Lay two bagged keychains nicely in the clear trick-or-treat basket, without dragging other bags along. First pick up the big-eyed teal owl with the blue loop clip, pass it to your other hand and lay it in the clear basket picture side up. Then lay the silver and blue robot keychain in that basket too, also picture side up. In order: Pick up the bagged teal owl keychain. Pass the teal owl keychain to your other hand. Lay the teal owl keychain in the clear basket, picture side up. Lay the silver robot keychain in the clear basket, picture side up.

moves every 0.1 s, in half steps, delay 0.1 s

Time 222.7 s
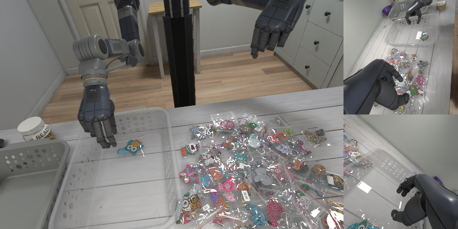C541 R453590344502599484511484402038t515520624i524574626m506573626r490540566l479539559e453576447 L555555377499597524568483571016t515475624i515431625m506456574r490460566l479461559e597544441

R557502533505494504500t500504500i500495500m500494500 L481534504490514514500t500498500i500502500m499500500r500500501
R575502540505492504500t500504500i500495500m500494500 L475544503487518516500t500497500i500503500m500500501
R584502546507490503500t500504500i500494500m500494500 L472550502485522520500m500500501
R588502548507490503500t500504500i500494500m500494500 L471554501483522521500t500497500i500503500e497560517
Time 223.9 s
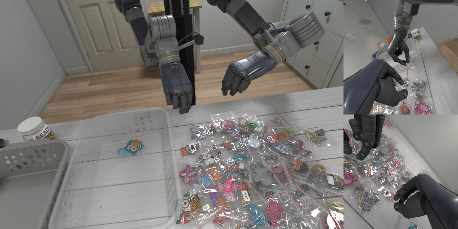C541 R503592370496600497530498405000t515538625i524552626m506551626r490540566l479539559e473583457 L537587376463593501588535531003t515466624i516440625m506457574r490460566l479461559e590578450

R518560512t500503499i499499500m500499499 L470554499484522519500m500500501r500500501
R505560507500498500500t500507497i499496499m500496498r500500498l500501499 L474546501485520518500t499503501i499497501l500500501
R500550503t501511495i498494498m499494497r500500497l501500497 L477538502489516515500e483506493
R498532501t500503499i499498500m500498500r500500497l501500497 L484526502491510511500
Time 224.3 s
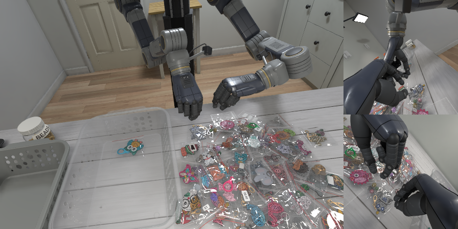C541 R509604373495600498532500405000t515541624i524550625m507550625r490540565l479539559e473588462 L530599375449586498585551512004t515467624i516440625m506457574r490460566l478461559e584584450

R498514501m500499500r500500497l501500497 L491516501493506505500
R498504504i500498499 L497506502497504502500
Rr500501498l500501499 L497500502
hold
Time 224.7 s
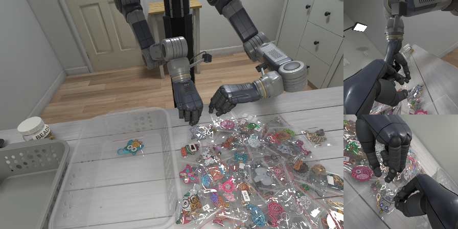C541 R509609373495600498533500405000t515540624i523550626m506550625r490540561l479539555e472590463 L528603375444583497583556504004t515467624i515440625m506457574r490460566l478461559e582585449

Rt500504499
hold
hold
R498508501 L497512502500496497500t500503500i500497500
R498520501500502500500 L493528500501492494500
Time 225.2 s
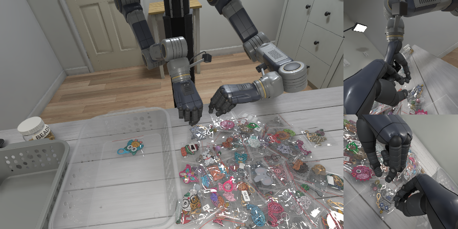C541 R509609373495600498533499405000t515541624i524550625m507550625r490541560l479540555e472590463 L527603375444583497583556504004t515467624i515440625m506457574r490460566l478461559e582585449

R500530503 L490540500501490494500
R500534503 L491544501499490496500
R500532503 L494540502
R498524504 L498530501
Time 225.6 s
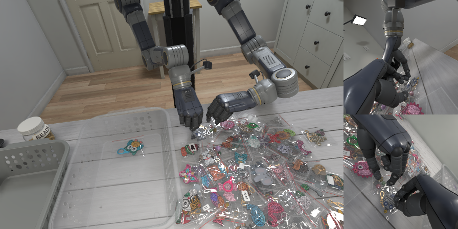C541 R509616373495600498532500405000t515541624i524550625m507550625r490541560l479540555e472592465 L526613374447585494584553510008t515470624i516437625m506456574r490460566l478461559e581589452

R498514501 L498518501500498500500
R498508501m500497499 L497510502
R496504505t501507497i499496499m499495498
R495504511t501511496i498495498m499494497r500501498l500501498
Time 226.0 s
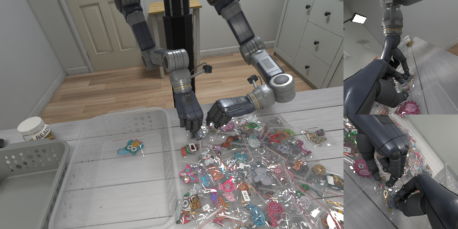C541 R509619373495600498532499405000t515541624i524550625m507549625r490541560l479540555e471592465 L526616374447585493584553511008t515470624i516437625m506456574r490460566l478461559e579590453

R492504520
R489504530r500501497l500501498
R488504535l500501498 L500498503
R488504535r499501498
